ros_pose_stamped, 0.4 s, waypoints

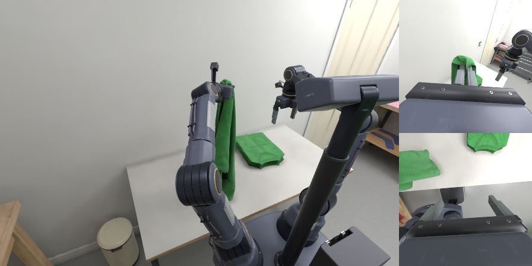R 402 -293 513, 0 0 -100, 0 -100 0, 110. L 465 11 703, 62 -75 -22, -77 -64 0, 5. Base. Camera -245 450 1016, 77 -34 -55, -41 -91 -1
right_pose: {position: {x: 0.4020, y: -0.2931, z: 0.5135}, orientation: {x: -1.000, y: 0.000, z: 0.001, w: 0.000}}
right_gripper: {position: 0.1100}
left_pose: {position: {x: 0.4646, y: 0.0106, z: 0.7026}, orientation: {x: 0.706, y: -0.332, z: 0.567, w: 0.265}}
left_gripper: {position: 0.0049}
base: {forward: 0.0000, left: 0.0000, turn_left: 0.000}

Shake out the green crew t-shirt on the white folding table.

right_pose: {position: {x: 0.4020, y: -0.2931, z: 0.5135}, orientation: {x: -1.000, y: 0.000, z: 0.000, w: 0.001}}
left_pose: {position: {x: 0.4471, y: 0.0094, z: 0.8017}, orientation: {x: 0.644, y: -0.285, z: 0.650, w: 0.285}}
left_gripper: {position: 0.0000}
base: {forward: 0.0002, left: -0.0002, turn_left: 0.000}
